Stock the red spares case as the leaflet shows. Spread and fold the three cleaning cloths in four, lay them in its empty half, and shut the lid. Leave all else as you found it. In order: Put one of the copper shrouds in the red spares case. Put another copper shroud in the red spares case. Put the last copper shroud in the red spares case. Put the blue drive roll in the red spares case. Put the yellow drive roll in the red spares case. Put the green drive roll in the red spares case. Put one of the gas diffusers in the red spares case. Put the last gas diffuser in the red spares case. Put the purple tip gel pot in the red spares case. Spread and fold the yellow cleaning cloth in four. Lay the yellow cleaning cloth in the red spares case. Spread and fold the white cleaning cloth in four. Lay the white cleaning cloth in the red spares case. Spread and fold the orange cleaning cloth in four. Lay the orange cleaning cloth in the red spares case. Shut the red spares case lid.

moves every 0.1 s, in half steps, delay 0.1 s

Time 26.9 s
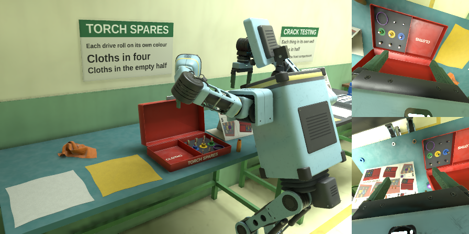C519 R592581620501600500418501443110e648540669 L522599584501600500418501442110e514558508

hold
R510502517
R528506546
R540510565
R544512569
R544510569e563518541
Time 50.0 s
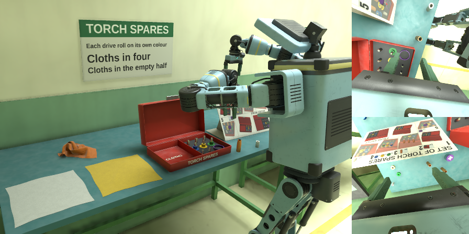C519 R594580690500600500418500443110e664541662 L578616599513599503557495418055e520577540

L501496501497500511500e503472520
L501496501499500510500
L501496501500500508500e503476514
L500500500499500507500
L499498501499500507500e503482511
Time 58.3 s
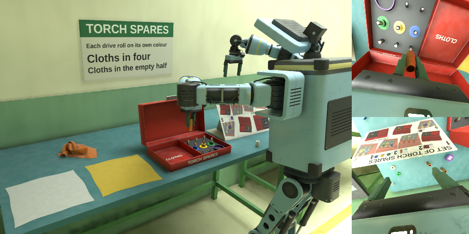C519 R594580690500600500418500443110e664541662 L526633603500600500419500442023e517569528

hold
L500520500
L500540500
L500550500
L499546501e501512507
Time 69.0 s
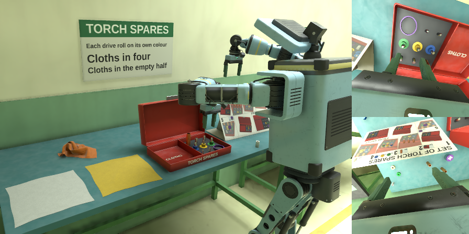C519 R594580690500600500418500443110e664541662 L554634604499600500418499442050e519571537

L592504510
L592502510
L591502509
L592502510501502499500
L592502510
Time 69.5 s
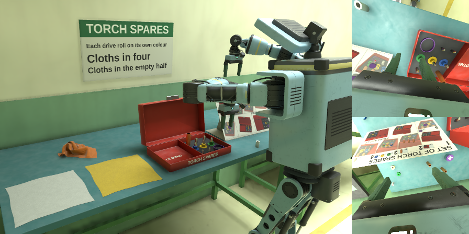C519 R594580690500600500418500443110e664541661 L579635607499600499418499442050e524574553

L592500510
L592500510e547504569
L589502510e551504568
L591502509
L575502507
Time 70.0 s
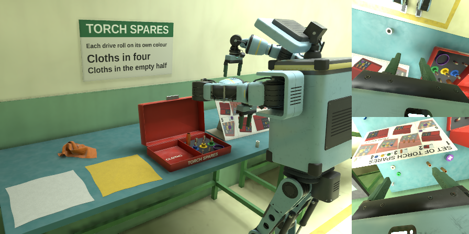C519 R594580690500600500418500443110e664541662 L601635609499600500418499443050e537576572

L538500504
L508500500500500497500
hold
hold
hold
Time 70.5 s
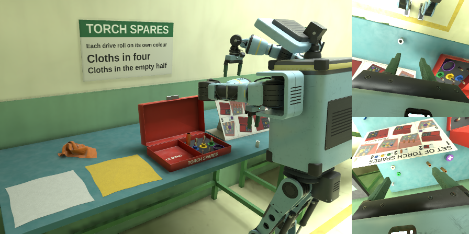C519 R594580689500600500418500443110e664541662 L613635610500600499418500443050e543577579

L521526510
L542552517
L551564520501498501500
L547558518
L528536511
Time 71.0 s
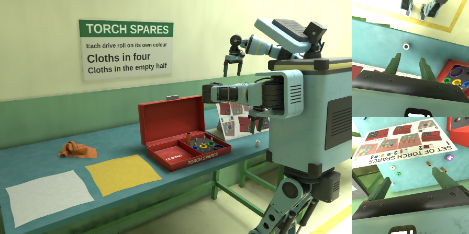C519 R594580690500600500418500443110e664541662 L619643612500600499418500443050e550583583

L508512503
hold
hold
L500530492500500500492
L501556487499502499500
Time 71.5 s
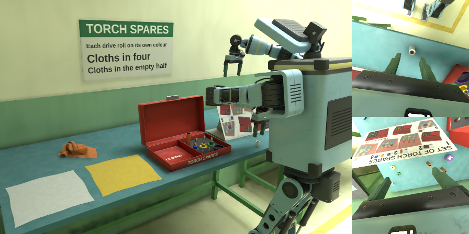C519 R594580689500600500418500443110e664541662 L624649614500600500418500442050e553586585

L501554490
L499536496
L499530499
L500528500
L501516501
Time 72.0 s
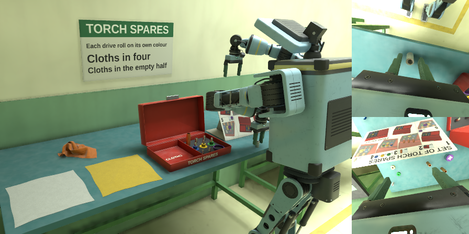C519 R594580690500600500418500443110e664541662 L624661612500600499418500443042e554592583

hold
L500500500
hold
L500500500500500500495
hold
L500500500501500501495
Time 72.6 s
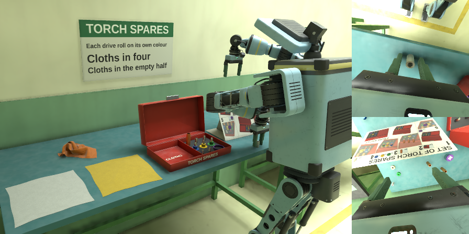C519 R594580690500600500418500443110e664541662 L624663612500600500418500443037e554593583

hold
L500500500500500500495
hold
L500500500500500500495
hold
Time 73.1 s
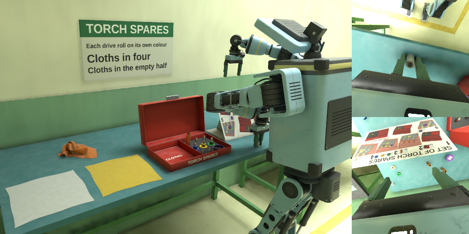C519 R594580690500600500418500443110e664541662 L624663612500600500418500443027e554593583

L500500500500500500495
hold
L500500500500500500495
hold
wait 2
L497466500
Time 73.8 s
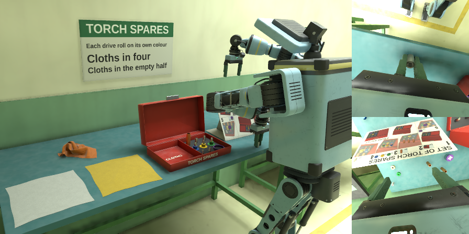C519 R594580690500600500418500443110e664541662 L624663612500600500418500443018e555593583

L494432500
L493416499
L487422496499498499500
L465440490
L442460482
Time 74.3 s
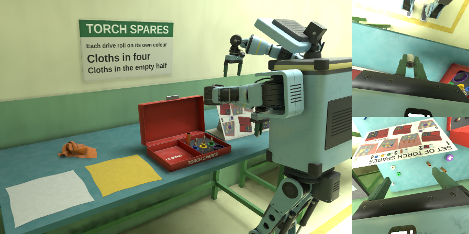C519 R594580690500600500418500443110e664541662 L622647612500600500418500443018e551584583

L429468474
L426468474
L428468476
L429468477
L431470476
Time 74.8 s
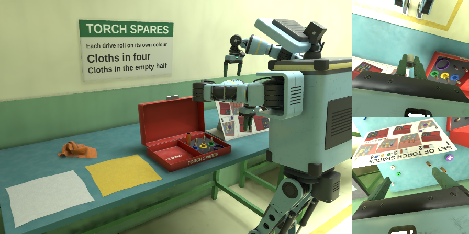C519 R594580690500600500418500443110e664541662 L603636605501600500418501442018e536577571

L431468476
L429468474499500501500
L428470473
L431480467
L435488458
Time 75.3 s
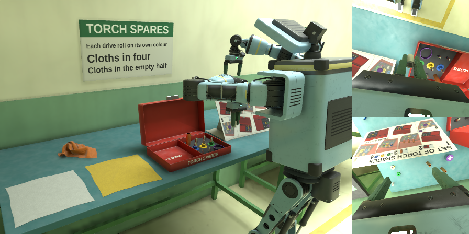C519 R594580690500600500418500443110e664541662 L584628598501600500418501442018e524571553

L435494452
L435494452
L435494452
L436494453
L436494453499500501500e494486412
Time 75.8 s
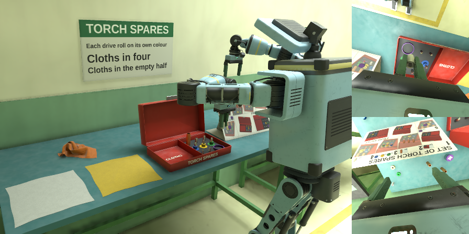C519 R594580690500600500418500443110e664541662 L566626586501600500418501442018e517568529

L435494452e499484414
L435492452
L435494452
L435492452
L436494450499500501500
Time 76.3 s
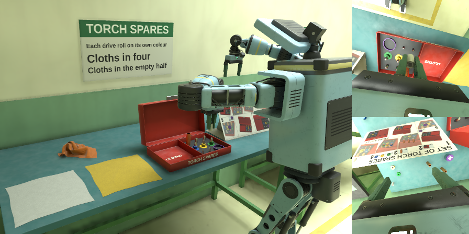C519 R594580690500600500418500443110e664541662 L549624573501600500418501442018e517566505

L438494452
L439494456
L463496472
L487498490
hold
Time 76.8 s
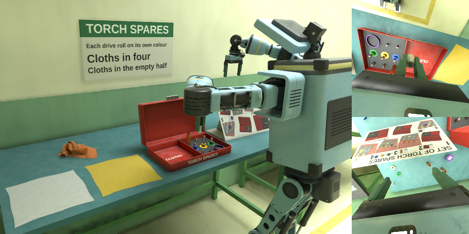C519 R594580689500600500418500443110e664541662 L536623563501600500418501442018e523565488

hold
hold
hold
B501500506
B504501517
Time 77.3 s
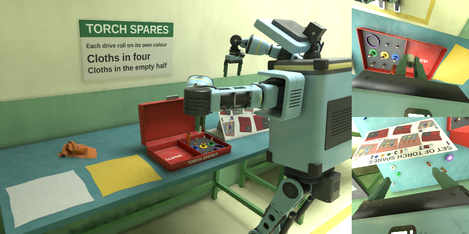C519 R594580689500600500418500443110e664541662 L536623563500600500418500442018e522565488

B507502530
B509504541
B511505551
B514505559
B515505567
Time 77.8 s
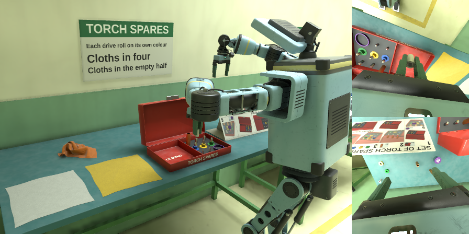C519 R571580682500600500427500431110e648541665 L531623549500600500427500431018e528565474

B516506572
B517507576
B518507578
B517507578
B516506575
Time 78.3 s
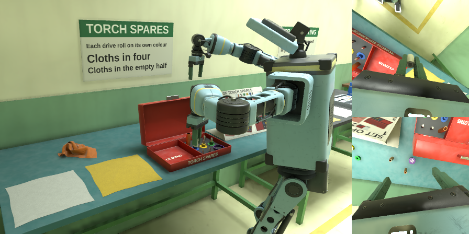C519 R530580659500600500449500414110e609541664 L529623520500600500449500414018e546565449

B515506570
B515506565
B513505557
B511504548
B508503538
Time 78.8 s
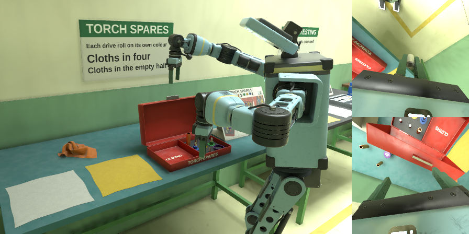C519 R501580631500600500472500404110e575541654 L533623496500600500472500404018e569565429

B506502526
B503501513
hold
hold
hold
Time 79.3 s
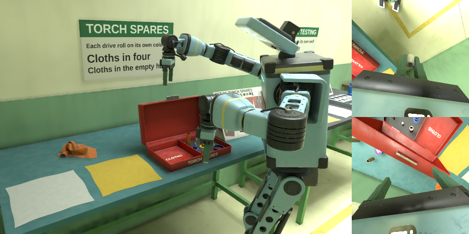C519 R494580622500600500478500402110e565541648 L536623489500600500478500402018e577565424

hold
hold
R512504533500510500460
R525508567500520500460
R530510583500526500460
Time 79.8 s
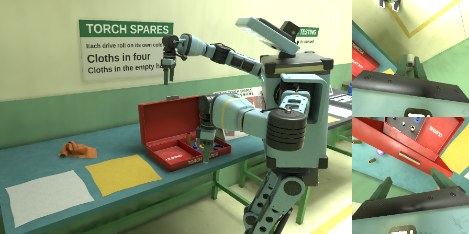C519 R495580624500600500475500403103e566541651 L536623489500600500478500402018e577565424

R530510581500524500461
R530508579500524500500
R528508577498524500500
R528510577498524498500
R530510579500524498500
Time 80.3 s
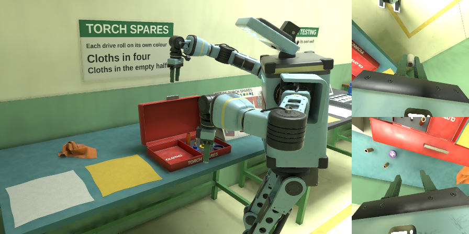C519 R503583646499600500454500411050e575543670 L536623489500600500478500402018e577565424

R530510579500524500500
R530508577500524500500
R530508579500524500500
R528510579500526500500
R528510579500524500500
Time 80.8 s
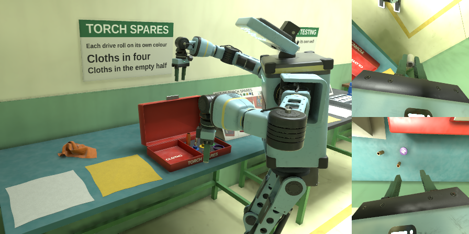C519 R512585669499600500433500426050e585546682 L536623489500600500478500402018e577565424

R528510577500524498500e535502528
R530510577500524498500
R527508573500522500500
R516504547500514500500
hold
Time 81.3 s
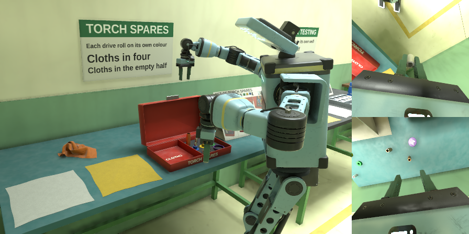C519 R520588689500600500419500442050e595547690 L536623489500600500478500402018e577565424

hold
hold
hold
Re504484498
Re506472496
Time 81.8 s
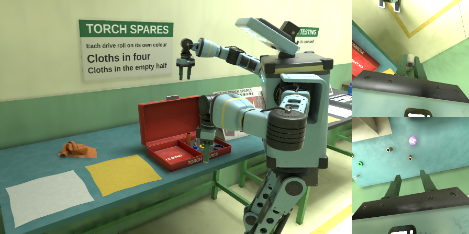C519 R520588690500600500418500442050e595548691 L536623489500600500478500402018e577565424

Re506468494
Re506470494
Re506468492
R500500500e504468490
Re506470490
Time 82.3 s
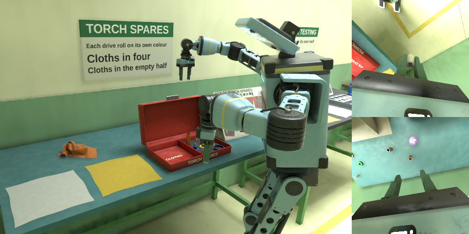C519 R520588690500600500418500442050e596540689 L536623489500600500478500402018e577565424

Re501470488
Re501468486
Re501468484
Re501468482
Re499468480
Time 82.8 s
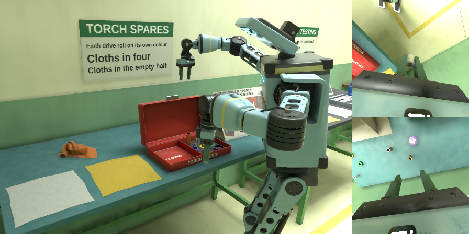C519 R520588690500600500418500442050e597531686 L536623489500600500478500402018e577565424

hold
hold
hold
hold
R498532504
R496566506e497542520
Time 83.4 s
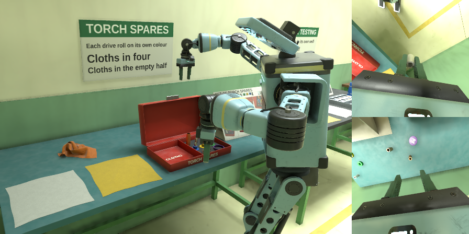C519 R520588690500600500418500442050e596527683 L536623489500600500478500402018e577565424

R496584508e495560528
R494582510500502502500e497560526
R496580510e497560522
R496578506e495554514
R496580506e492554510
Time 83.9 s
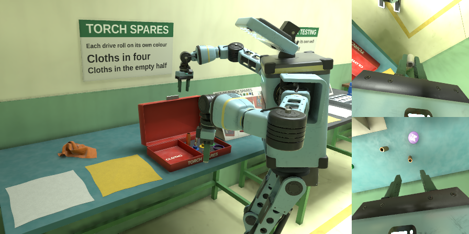C519 R519610692500600500418500443050e595541689 L536623489500600500478500402018e577565424

R494576508e490548506
R498548506502500500500e494528502
R498514502
hold
hold
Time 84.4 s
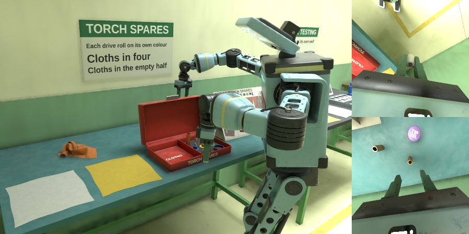C519 R518622693500600501418500443050e593550690 L536622489500600500478500402018e577565424

R500500500
hold
R502500502
R502498504
hold
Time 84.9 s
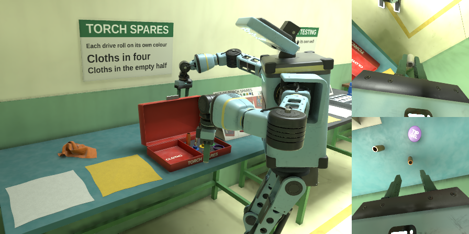C519 R518623693500600501418500443050e593550690 L536623489500600500478500402018e577565424

hold
hold
R498538498
R498574496498500500500
R500592496
R498580496
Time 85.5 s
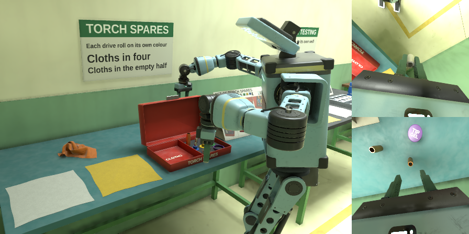C519 R518631693500600500418500443050e592554690 L536623489500600500478500402018e577565424

R498550498
R500516498
hold
hold
R500524500
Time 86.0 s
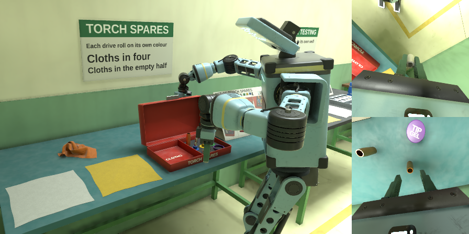C519 R518642692500600500418500443050e591560689 L536623489500600500478500402018e577565424

R500544500
R500554500
R500548502
R502544500
R500534500
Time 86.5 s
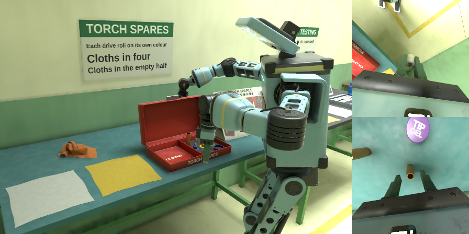C519 R518651693500600500418500443050e589565688 L536623489500600500478500402018e577565424

R500530498e488510491
R500528500e490510492
R500516502
R500506500500500498500
R500498500
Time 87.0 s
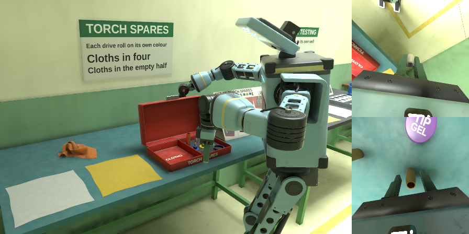C519 R519660693500600500418500443050e587569686 L536623489500600500478500402018e577565424

hold
R502502500500500500460
R500500500500500500460
R500500500500500500460
R500500500500500500472
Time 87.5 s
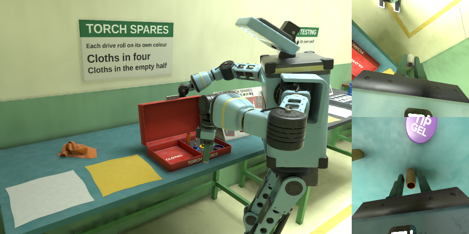C519 R519660693501600500418500443027e587569686 L536623489500600500478500402018e577565424

hold
hold
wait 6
R500466500
R502430498
R500412498
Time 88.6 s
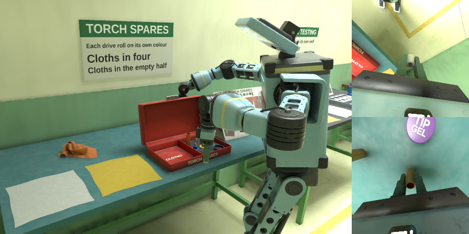C519 R519655693500600500418500443022e587568687 L536623489500600500478500402018e577565424

R502416500
R502416500
R502414500
R502416498
R502418498e510458502
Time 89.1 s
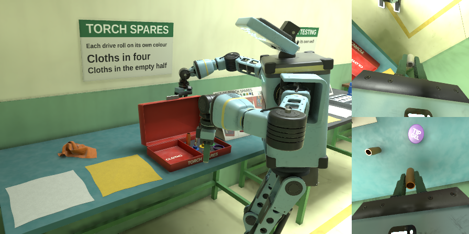C519 R519632692500600500418500443022e592556690 L536623489500600500478500402018e577565424

R500418498e508458498
R500416498
R500416500
R504420498
R507424488
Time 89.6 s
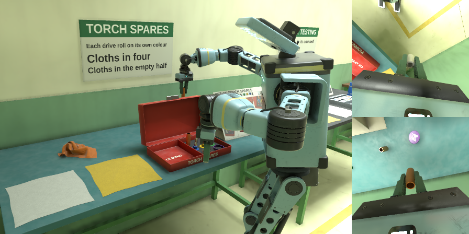C519 R519609692500600500418500443022e595546690 L536623489500600500478500402018e577565424

R511426477
R513430473
R513434471e512464493
R516448457500502500500
R521464445500504500500
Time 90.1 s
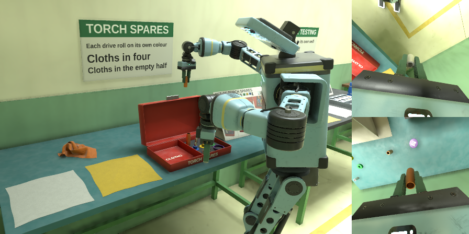C519 R522592687500600500418500443022e598537690 L536623489500600500478500402018e577565424

R523472439500506500500
R523474437500508500500
R523484427500506500500
R522494419498504500500
R520498413498504500500e497480488
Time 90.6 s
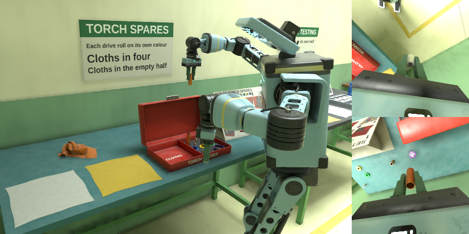C519 R528584667500600501415500447022e602532689 L536623489500600500478500402018e577565424

R520500413500504500500
R522500413500504500500
R522502415498506500500
R522500415
R522500413500504500500e481478473
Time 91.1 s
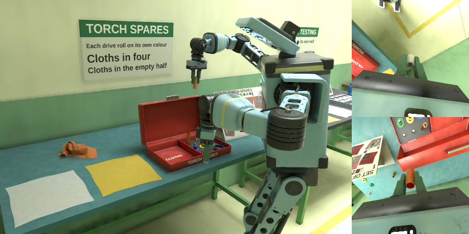C519 R534584644499600500412500452022e600527685 L536623489500600500478500402018e577565424

R522500413500504500500e478474467
R520502415500504498500e476476465
R518516421e472486467
R515532429e469496469
R513540431498500500500e469500471
